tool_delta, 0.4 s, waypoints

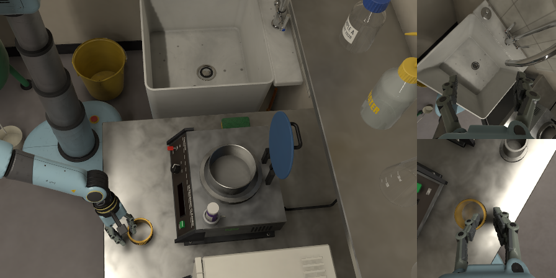R -157 1330 354, 29 91 -30, -80 5 -60, 30. L 66 1101 1285, 41 91 5, 72 -29 -64, 104. Camera 1378, 6 89 45, 100 -6 0

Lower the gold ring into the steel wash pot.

R492503526500500500500 L500500500
